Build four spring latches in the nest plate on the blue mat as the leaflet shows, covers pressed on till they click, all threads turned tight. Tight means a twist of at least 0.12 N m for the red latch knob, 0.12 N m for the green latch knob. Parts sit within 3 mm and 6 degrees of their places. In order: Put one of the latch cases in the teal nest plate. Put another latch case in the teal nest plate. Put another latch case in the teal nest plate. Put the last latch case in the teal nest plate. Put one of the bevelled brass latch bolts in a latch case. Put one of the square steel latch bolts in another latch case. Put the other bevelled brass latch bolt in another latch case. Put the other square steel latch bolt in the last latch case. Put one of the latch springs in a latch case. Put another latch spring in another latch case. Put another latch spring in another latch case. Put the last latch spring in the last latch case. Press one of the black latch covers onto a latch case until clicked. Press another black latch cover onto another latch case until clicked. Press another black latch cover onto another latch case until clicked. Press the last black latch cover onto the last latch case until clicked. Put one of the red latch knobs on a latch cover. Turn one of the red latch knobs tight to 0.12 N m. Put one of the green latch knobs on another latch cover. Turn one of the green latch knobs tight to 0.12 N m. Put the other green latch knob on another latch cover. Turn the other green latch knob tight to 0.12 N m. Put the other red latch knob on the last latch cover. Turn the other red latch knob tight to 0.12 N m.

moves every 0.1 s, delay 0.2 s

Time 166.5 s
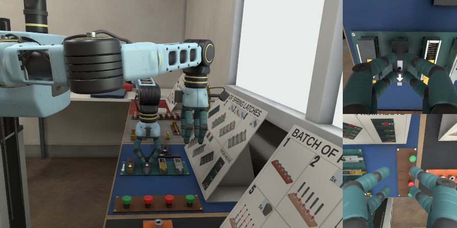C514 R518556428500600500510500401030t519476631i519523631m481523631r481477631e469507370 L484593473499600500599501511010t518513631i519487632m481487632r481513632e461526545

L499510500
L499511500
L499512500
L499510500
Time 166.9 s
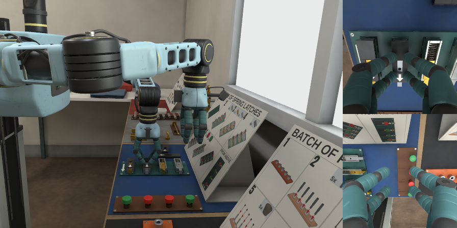C514 R518556428500600499510499401030t519476631i519523631m481523631r481477631e469507370 L484593473500600500599500511010t519513631i519487632m481487632r481513632e461526545

L499506500
L499501500
hold
L499500500
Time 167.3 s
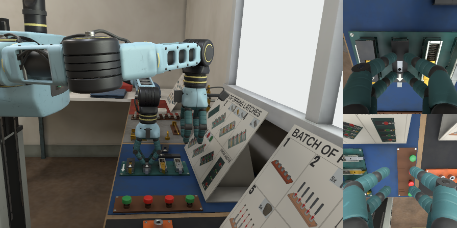C514 R518556428500600499510499401030t519476631i519523631m481523631r481477631e469507370 L484594473500600500599500511010t519513631i519487631m481487632r481513632e461526545

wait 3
Lt500493497i500512495m500512495r500489495
Lt500497498i500506497m500506497r500495497
Lt500502499i500499499m500499499r500501499
Lt500503500i500497500m500496500r500503500
Lt500503500i500496500m500496500r500503500
hold
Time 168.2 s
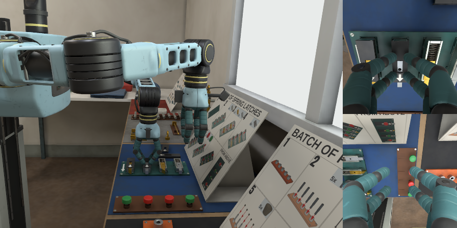C514 R518556428500600499510500401030t519476631i519523631m481523631r481477631e469507370 L484594473499600500599501511010t519513631i519487631m481487631r481513631e461526545

Li500498500r500503500
Lr500501500
L500497502
L500493504500501500500
L502490510
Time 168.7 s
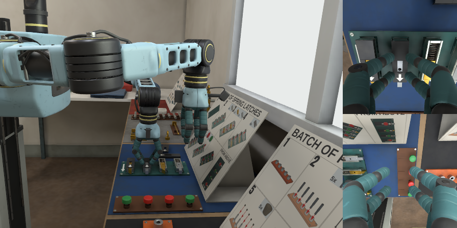C514 R518556428500600500510500401030t519476631i519523631m481523631r481477631e469507370 L484594473499600500599501511017t519516631i519484631m481484631r481516631e461526545

L504489519500502500500
L507489530500503500500
L510490540500504500500
L513491548500504500500
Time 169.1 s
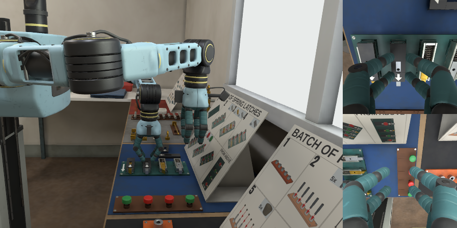C514 R518556428500600500510500401030t519476631i519523631m481523631r481477631e469507370 L485591476499600500600501509017t519516631i519484631m481483631r481517631e461525548

L515492555500504500500
L516494558500504500500
L516499560501504499500
L516504559501504499500e478494529
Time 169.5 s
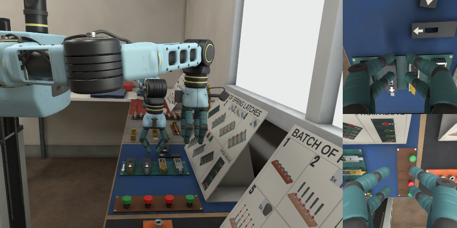C514 R518556428500600500510500401030t519476631i519523631m481523631r481477631e469507370 L489588490499600499600501505017t519516631i519484631m481483631r481517631e456522558

L515507555e480496524
L513507549500503500500e483497519
L511507541500503500500e487497514
L508507532501503499500e490499510
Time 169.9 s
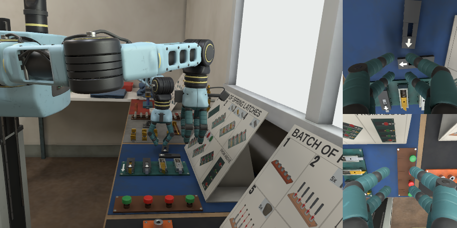C514 R518556428500600500510500401030t519476631i519523631m481523631r481477631e469507370 L495589509500600499600500501017t519516631i519484631m481483631r481517631e449521569

L505507522501503499500
L503506513
hold
L500501503
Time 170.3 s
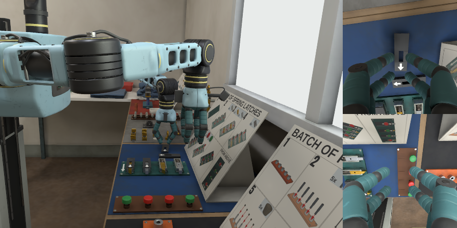C514 R518556428500600499510500401030t519476631i519523631m481523631r481477631e469507370 L498591520500600499600500498017t519516631i519484631m481483631r481517631e445520573

hold
hold
hold
L499502499
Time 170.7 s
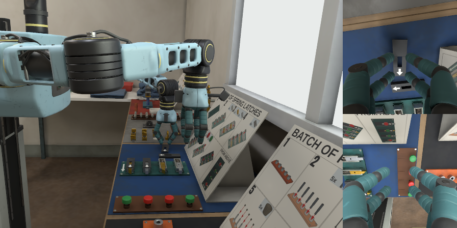C514 R518556428500600499510499401030t519476631i519523631m481523631r481477631e469507370 L499592522500600500600500496017t519516631i519484631m481483631r481517631e444520573

L499506498
L499511498
L499514499
L499513499
L498511499
